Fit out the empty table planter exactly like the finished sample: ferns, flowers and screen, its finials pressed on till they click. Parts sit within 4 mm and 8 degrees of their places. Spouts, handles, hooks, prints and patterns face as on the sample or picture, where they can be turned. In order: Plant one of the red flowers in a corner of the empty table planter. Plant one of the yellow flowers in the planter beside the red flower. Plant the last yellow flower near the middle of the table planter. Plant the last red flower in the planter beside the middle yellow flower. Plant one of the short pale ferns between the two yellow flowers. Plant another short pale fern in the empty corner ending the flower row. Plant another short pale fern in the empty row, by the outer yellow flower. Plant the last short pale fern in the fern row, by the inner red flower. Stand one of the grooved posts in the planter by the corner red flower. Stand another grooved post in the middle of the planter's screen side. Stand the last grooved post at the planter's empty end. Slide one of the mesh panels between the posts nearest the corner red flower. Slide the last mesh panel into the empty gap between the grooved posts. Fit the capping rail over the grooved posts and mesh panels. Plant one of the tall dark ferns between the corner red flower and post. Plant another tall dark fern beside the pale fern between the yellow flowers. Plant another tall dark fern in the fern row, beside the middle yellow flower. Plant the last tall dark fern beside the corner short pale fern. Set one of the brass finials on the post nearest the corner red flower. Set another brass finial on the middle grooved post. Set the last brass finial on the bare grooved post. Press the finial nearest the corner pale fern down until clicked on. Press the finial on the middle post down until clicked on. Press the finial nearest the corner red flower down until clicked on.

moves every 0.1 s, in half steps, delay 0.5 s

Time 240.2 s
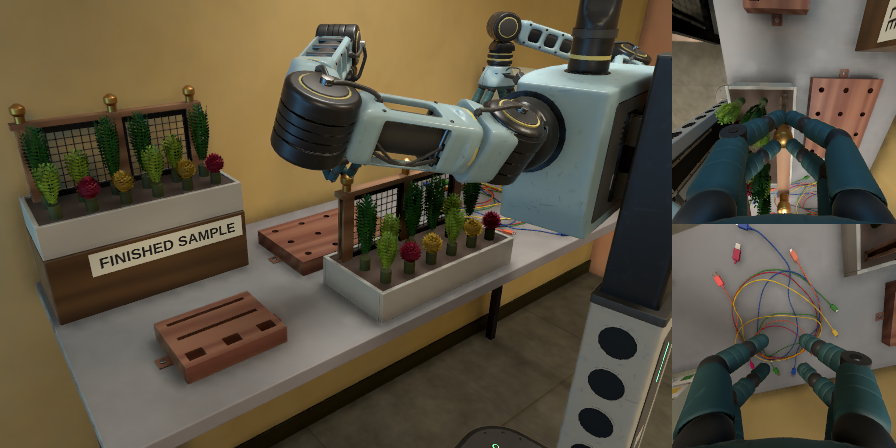C524 R599572576500600499407499462030t519477631i519523631m481523631r481476631e671540571 L502573476501600502439499580000t518508630i519495631m481489629r481510632e494532401

L581454554i500503498
L601474571
L610490581
L610504581500500498500
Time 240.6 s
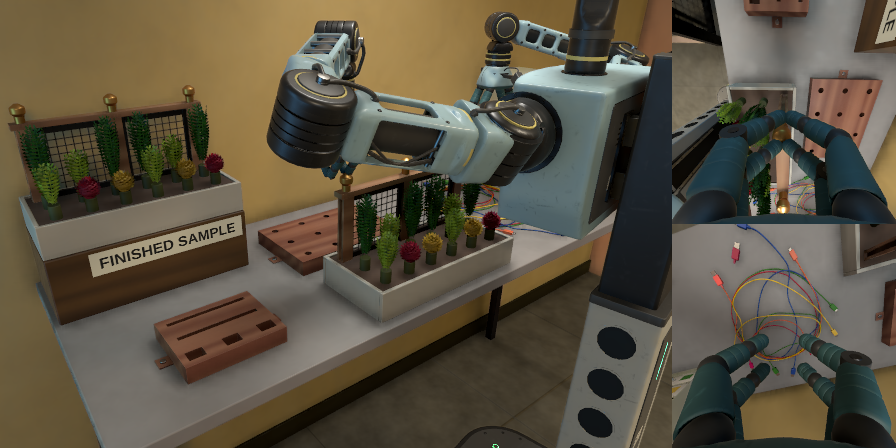C524 R598572577500600499407500462030t519477631i519523631m481523631r481476631e671540571 L502569477500600500439500580000t518508630i519495631m481492630r481505631e494530403

L604516575
L585528558
L562538539
L535538522e504498534
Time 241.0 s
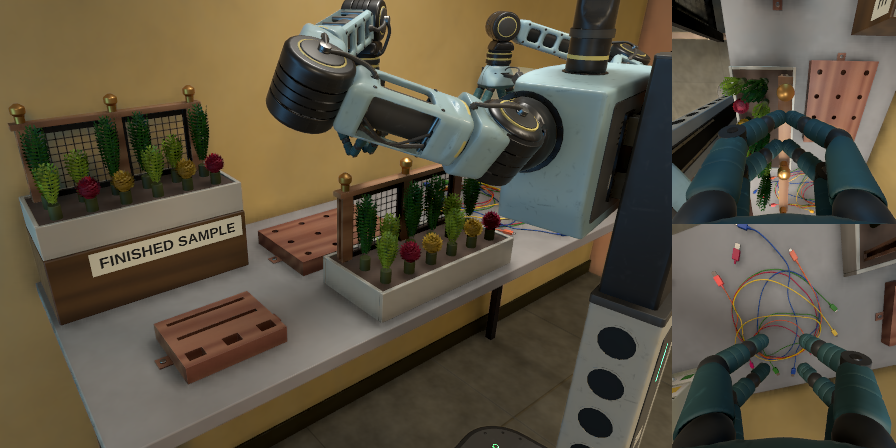C524 R599572576500600499407500462030t519477631i519523631m481523631r481476631e671540571 L516563488499600500440500580000t518508630i519495630m481492630r481505631e493521416

L516536509
L504532502
L502530498
L500532496
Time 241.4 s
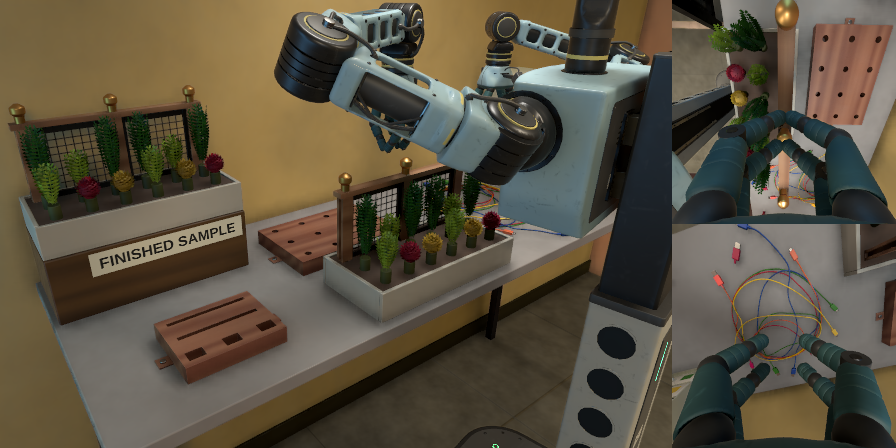C524 R599572577500600499407500462030t519477631i519523631m481523631r481476631e671540571 L531567499499600499439500580000t518508630i519495630m481492630r481505631e494517432

L500536496m500505498r500500501
hold
Lm500506498r500502502
hold
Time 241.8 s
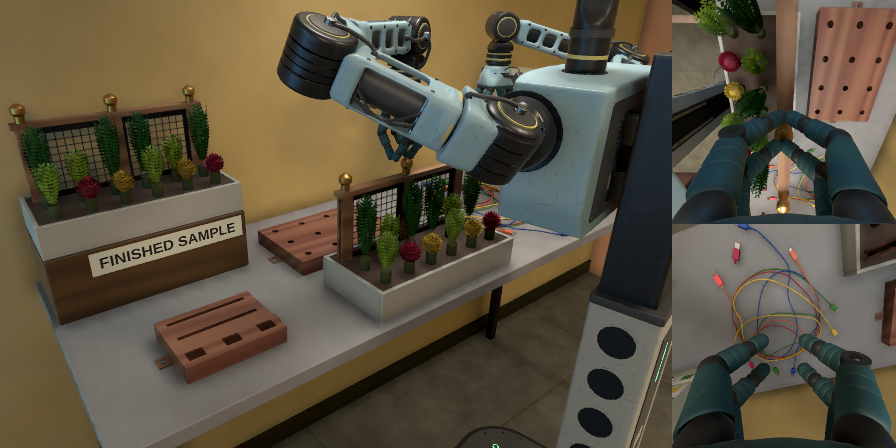C524 R599572576500600499407500462030t519477631i519523631m481523631r481476631e671539571 L533571500500600500439500580000t518508630i519495630m481490631r481501628e494518434

R498500500 L498500500500500500500t500499500
Li500502499m500505499r500504504
Lt500501500i500498500m500503500r500508504
Lt500502500i500495500m500501500r500510504
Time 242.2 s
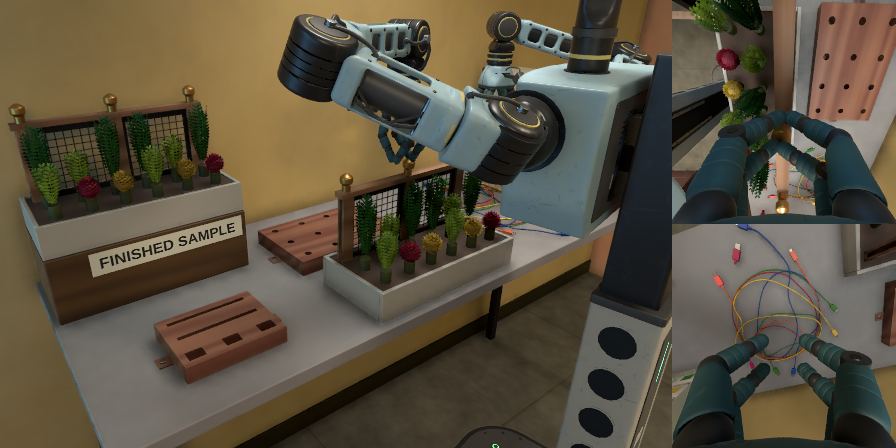C524 R599572576500600499407500462030t519477631i519523631m481523631r481476631e671539571 L533572500501600501439500580000t518508630i519495630m481488630r481500626e494518433

Li500495501r500511504
Lr500510504
Lr500510504
Lr500510504
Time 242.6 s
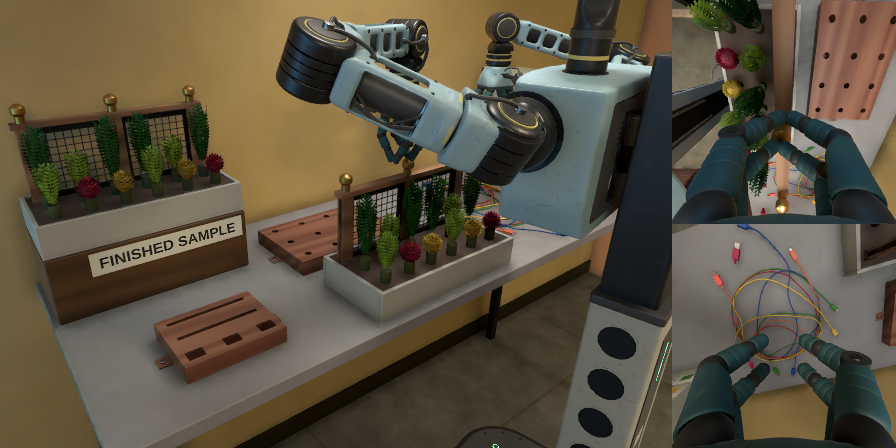C524 R598572577500600499407500462030t519477631i519523631m481523631r481476631e671540571 L533572501502600502439500580000t518509631i519494630m481488631r481501627e494519433

Lr500510505
Lm500501500
Lr500510506
Lr500510505
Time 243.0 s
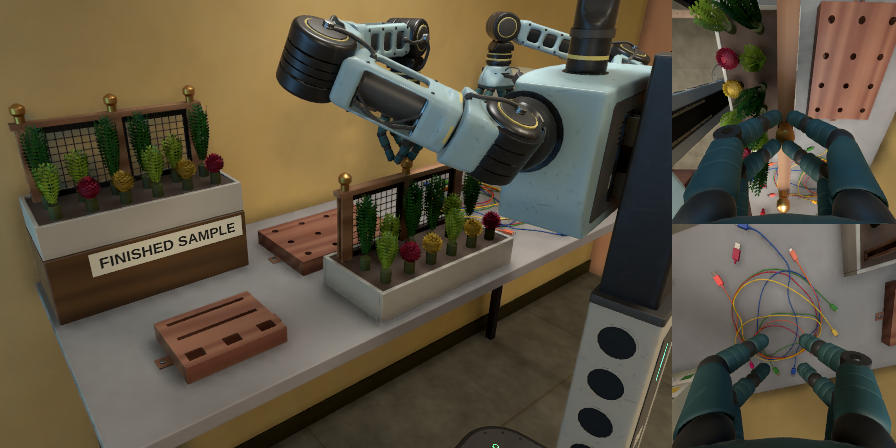C524 R599572576500600499407500462030t519477631i519523631m481523631r481476631e671540571 L533572500502600502439500580004t518510631i519490631m481489631r481506628e494518433

L498504496r500510505
L496500496496500504500r500511505
L496496496
L496496496496500504500r500511504
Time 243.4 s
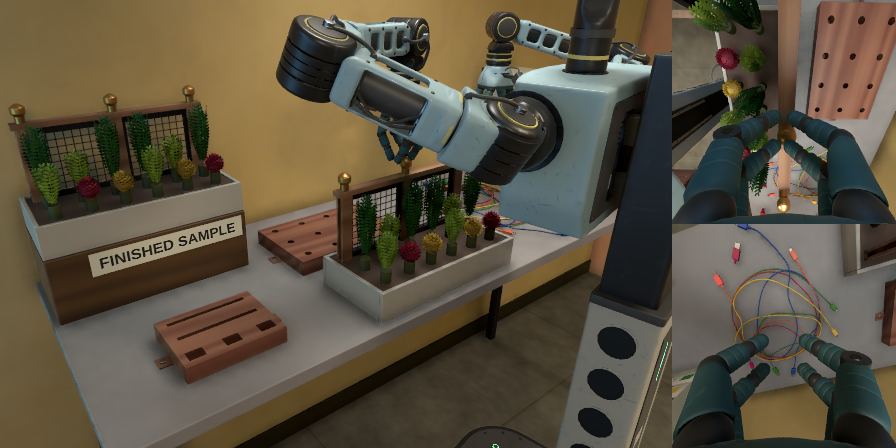C524 R599572576500600499407500462030t519477631i519523631m481523631r481476631e671540571 L533571500502600502439499580004t518510631i519490631m481490631r481508630e494518433

Lr500509503
L500498496498500502500r500497498
Lr500493497
Lr500493497
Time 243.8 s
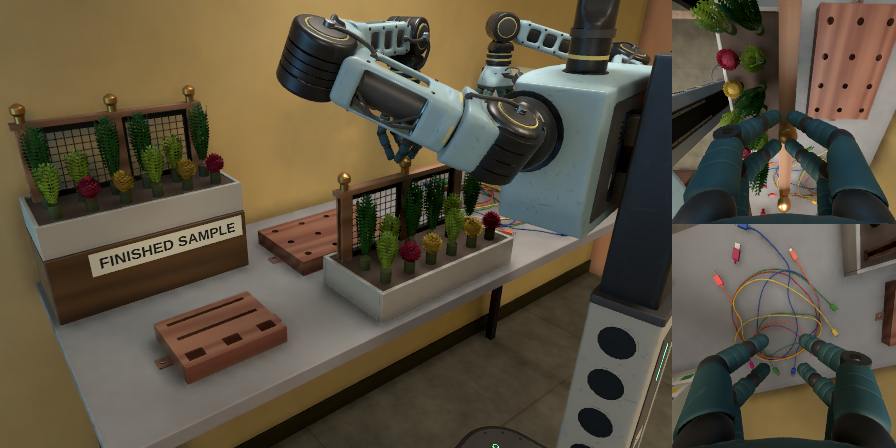C524 R599572577500600499407500462030t519477631i519523631m481523631r481476631e671540571 L533571500500600501440499580004t518510631i519490631m481490631r481510632e494518433

L500500498
Lt500498501i500504500m500503501r500493499
L500500498t500496500i500505499m500504500r500493499
L502498496500500498500i500506500m500505500
